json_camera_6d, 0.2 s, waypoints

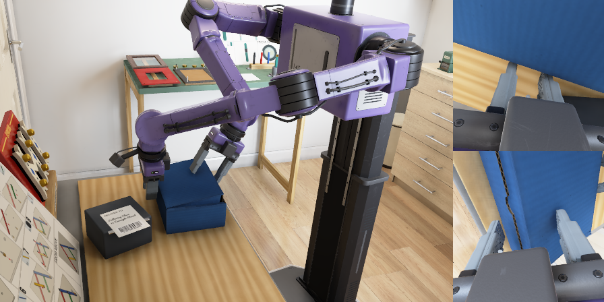R -56 60 1215, -52 83 22, -79 -37 -49, 70. L -202 102 1159, -14 76 64, 31 64 -70, 30. Camera 677, 5 -90 -44
{"right": {"position": [-0.056, 0.060, 1.215], "rotation": [0.324, 0.427, -0.844, -0.790, -0.370, -0.490], "gripper": 0.070}, "left": {"position": [-0.202, 0.102, 1.159], "rotation": [0.942, -0.099, 0.321, 0.307, 0.642, -0.702], "gripper": 0.030}}

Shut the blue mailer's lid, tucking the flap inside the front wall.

{"right": {"position": [-0.057, 0.072, 1.221], "rotation": [0.323, 0.428, -0.844, -0.794, -0.363, -0.488], "gripper": 0.070}, "left": {"position": [-0.202, 0.103, 1.159], "rotation": [0.942, -0.099, 0.321, 0.307, 0.643, -0.702], "gripper": 0.030}}
